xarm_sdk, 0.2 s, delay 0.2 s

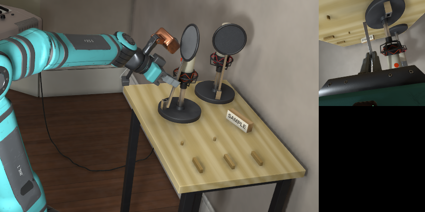R 488 282 159, 84 9 -53, -12 99 -1, 7. Camera 50 -1130 944, 23 83 -51, 97 -20 12
arm.set_servo_cartesian([487.6, 282.4, 159.4, -179.2, 58.0, -172.7])
arm.set_gripper_position(50)

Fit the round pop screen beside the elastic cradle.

arm.set_servo_cartesian([480.8, 351.5, 160.9, -179.4, 68.2, -172.4])
arm.set_gripper_position(1)
